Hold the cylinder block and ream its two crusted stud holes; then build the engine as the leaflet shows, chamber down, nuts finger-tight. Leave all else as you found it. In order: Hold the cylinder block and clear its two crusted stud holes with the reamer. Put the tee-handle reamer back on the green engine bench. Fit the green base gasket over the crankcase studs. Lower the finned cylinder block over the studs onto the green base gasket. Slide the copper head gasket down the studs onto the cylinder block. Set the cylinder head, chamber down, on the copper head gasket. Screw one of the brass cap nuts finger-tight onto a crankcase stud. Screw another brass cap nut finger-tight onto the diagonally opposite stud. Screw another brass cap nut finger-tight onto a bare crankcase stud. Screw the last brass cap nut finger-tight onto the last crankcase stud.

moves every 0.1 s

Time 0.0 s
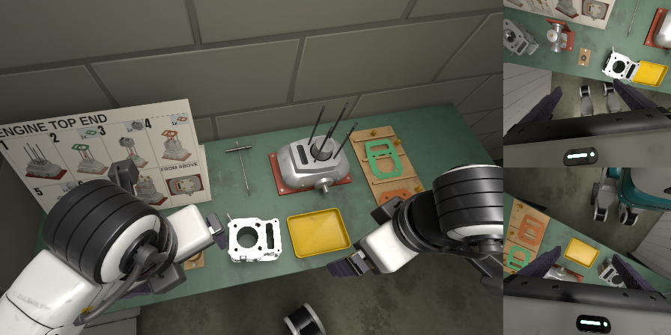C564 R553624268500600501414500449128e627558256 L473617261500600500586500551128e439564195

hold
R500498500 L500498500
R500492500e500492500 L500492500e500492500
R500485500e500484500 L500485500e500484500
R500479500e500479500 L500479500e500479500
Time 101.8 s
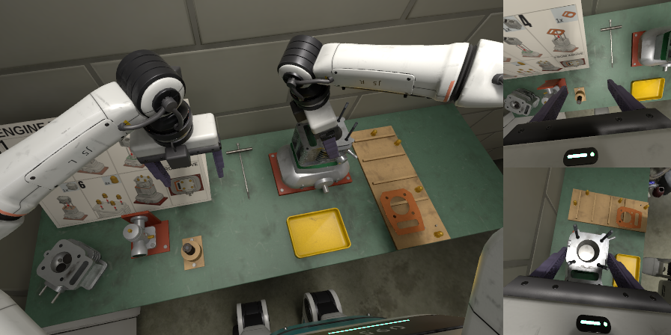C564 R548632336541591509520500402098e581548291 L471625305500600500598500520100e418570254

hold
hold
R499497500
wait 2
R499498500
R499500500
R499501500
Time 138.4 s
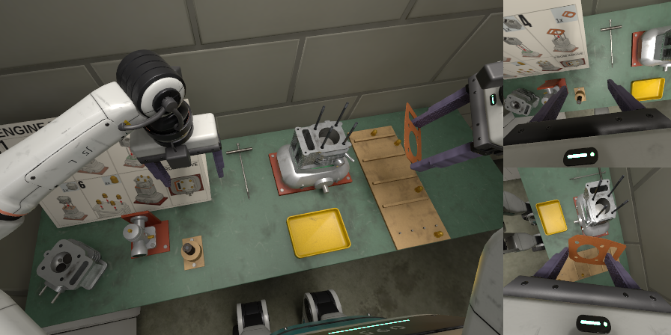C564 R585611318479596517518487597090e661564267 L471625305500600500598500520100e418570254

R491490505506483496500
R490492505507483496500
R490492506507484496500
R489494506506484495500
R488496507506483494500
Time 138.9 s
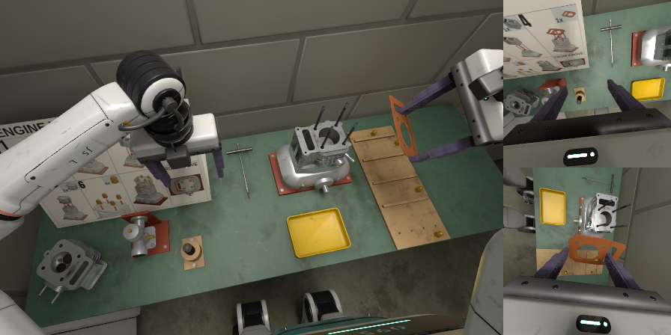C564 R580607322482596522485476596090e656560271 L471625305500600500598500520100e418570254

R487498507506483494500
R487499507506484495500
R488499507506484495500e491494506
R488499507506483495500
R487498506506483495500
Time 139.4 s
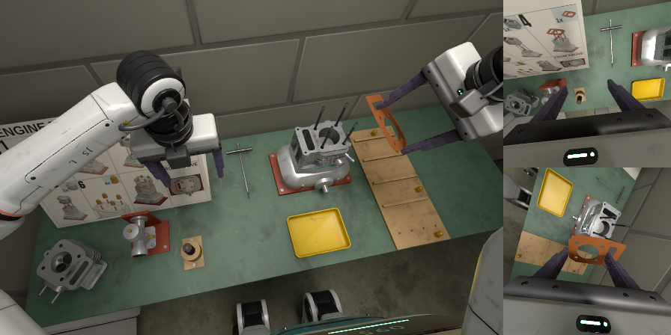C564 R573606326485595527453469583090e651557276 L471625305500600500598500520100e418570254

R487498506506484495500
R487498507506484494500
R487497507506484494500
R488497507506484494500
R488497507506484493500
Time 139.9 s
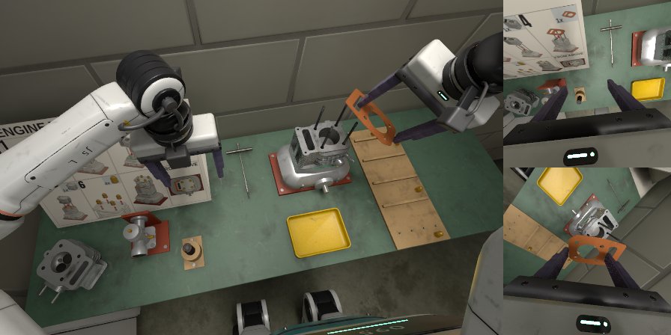C564 R566605329487594533427469561090e645556281 L471625305500600500598500520100e418570254

R487496507506483493500
R487496507506483493500e489493505
R487496507506484494500
R487496507506484494500
R488497506506484493500
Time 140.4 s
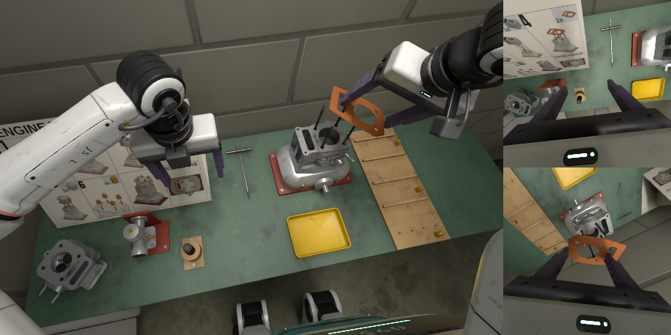C564 R559603333488591539408475531090e638553284 L471625305500600500598500520100e418570254

R488496506506484492500
R487497507505485492500
R487498507505485492500
R487500507506484492500
R488502507506484492500
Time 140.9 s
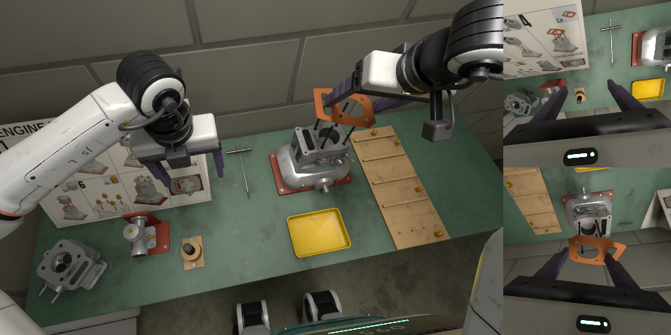C564 R552602337490589545401489500090e632551287 L471625305500600500598500520100e418570254

R490506506506485492500
R493510504505486493500
R496512502504489495500
R498512501502493497500
R499507500
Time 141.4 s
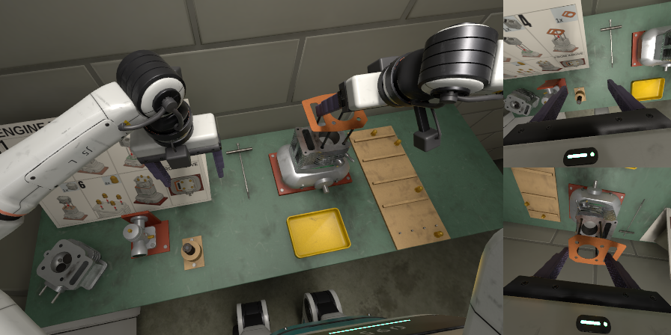C564 R549608339490587549402500480090e629553289 L471625305500600500598500520100e418570254

hold
hold
R501501500500500499500
R501503501e498497499
R501505501500500499500
R501505500
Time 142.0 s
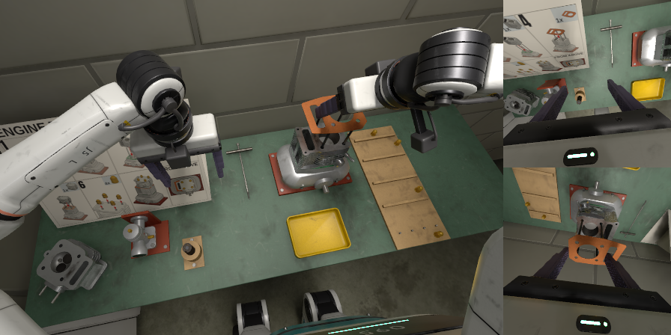C564 R550609339491587549402501480090e629553289 L471625305500600500598500520100e418570254

R500505499
R500505500
R500506500
R500509500
R500511500
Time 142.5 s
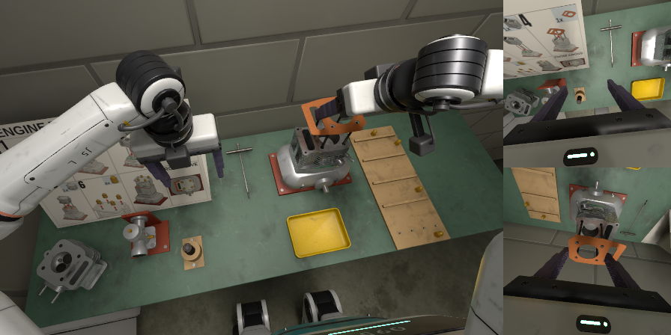C564 R550610339490586550402501480090e629553289 L471625305500600500598500520100e418570254

R500512500
R500513500
R500513500
hold
hold
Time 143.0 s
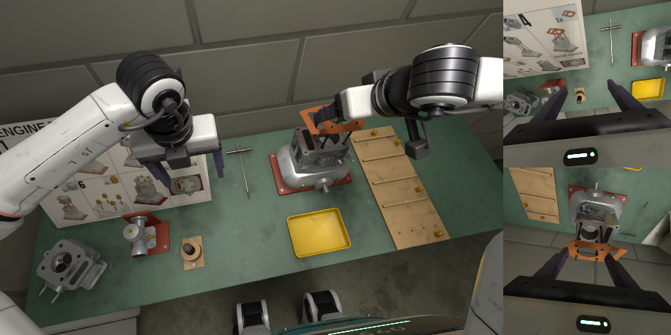C564 R549613339490586549402500480090e629555290 L471625305500600500598500520100e418570254

hold
R501518501
R501529501
R501538500
R501532501
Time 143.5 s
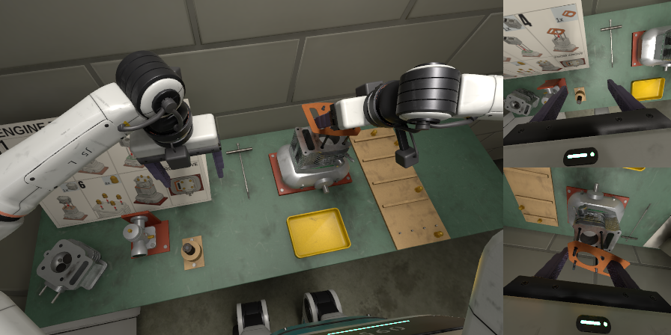C564 R549621339490586550402500480087e630558291 L471625305500600500598500520100e418570254

R501529499
R501525499499500499500
R501521498
R501519498
hold
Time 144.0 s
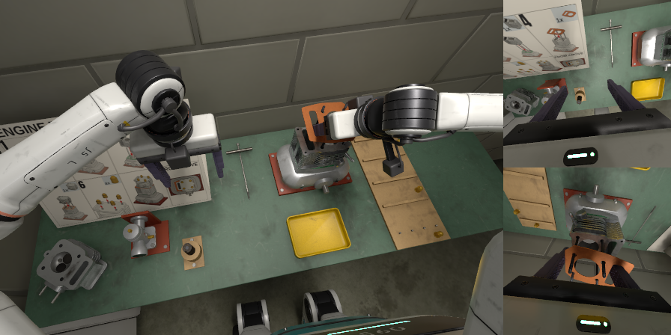C564 R549629340491586550402500482089e629562293 L471625305500600500598500520100e418570254

R501512498
hold
hold
R500500501500500500500
hold
R500500501
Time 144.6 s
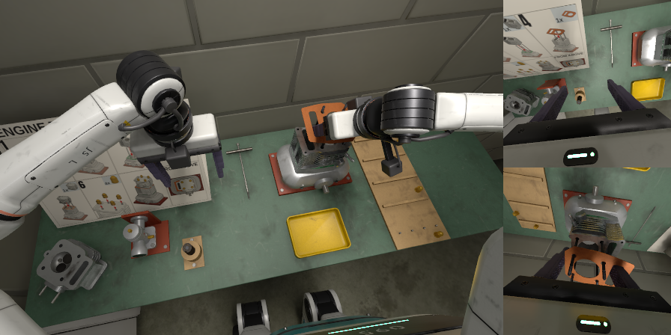C564 R549629339491587549402500482088e629562293 L471625305500600500598500520100e418570254

hold
R500500501500500500510
hold
hold
hold
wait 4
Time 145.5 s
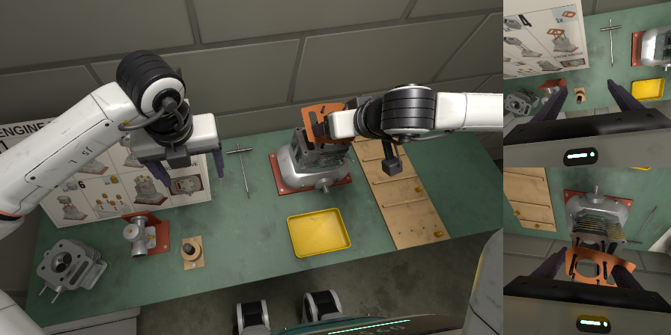C564 R550629340491587549402500482098e629562293 L472625305500600500598500520100e418570254

R498498498500499500500
R498492497500498499500
R499488496
hold
R497496498
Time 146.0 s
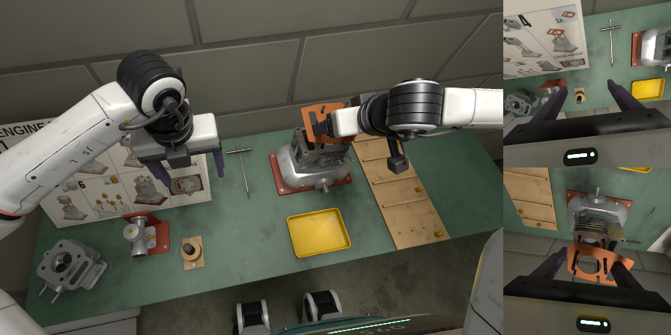C564 R550626339492587549402501481098e629561292 L472625305500600500598500520100e418570254

hold
hold
R498498499500499500472
hold
hold
hold
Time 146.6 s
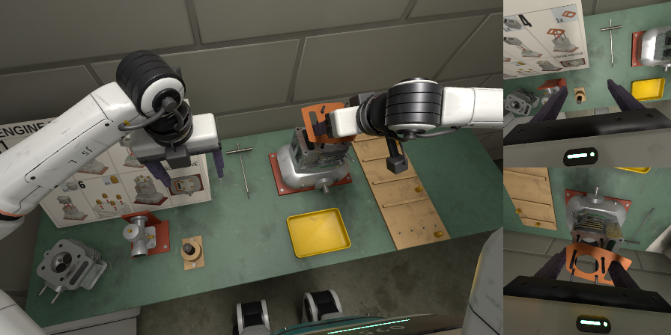C564 R550626339492587549402501481088e629560292 L471625305500600500598500520100e418570254

hold
hold
R500501500
R500504500
R500508500
R500511500
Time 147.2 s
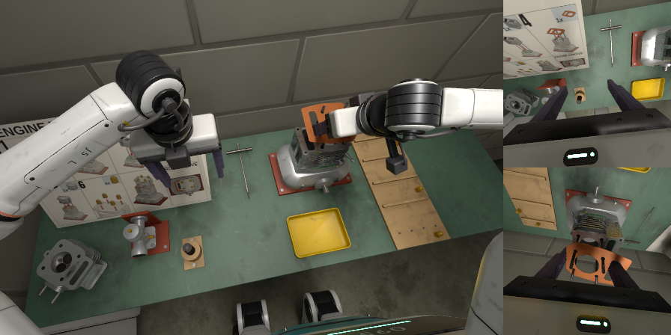C564 R549626339491586549402501481088e629561292 L471625305500600500598500520100e418570254

R500515500
R501519499
R501522499
R501524499
R500524499
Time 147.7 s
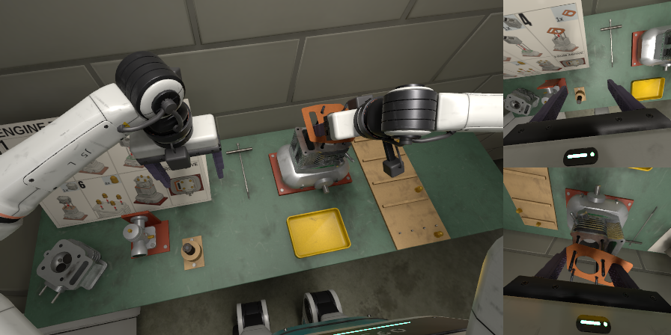C564 R550627339493586551402502481087e628561293 L471625305500600500598500520100e418570254

R500524499
R500525498
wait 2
R500524498
R500522498
R500521498
R500520498
R500519498
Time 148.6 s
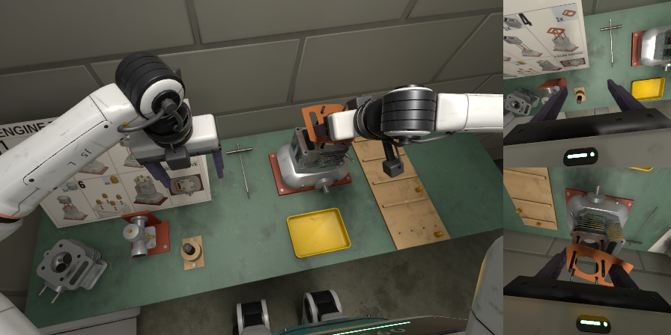C564 R550628339492586551402502481086e628561293 L471625305500600500598500520100e418570254

hold
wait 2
R500503500498499501510
R500504499498499501509
hold
R498502497
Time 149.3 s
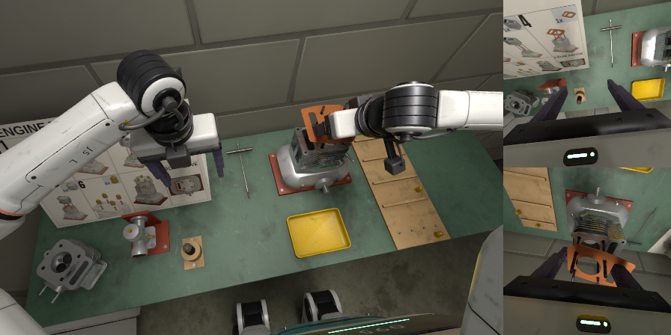C564 R550628339492587549402501481095e629562293 L472625305500600500598500520100e418570254

R499497495
R499491492
R499485488
R500480485
R499476481
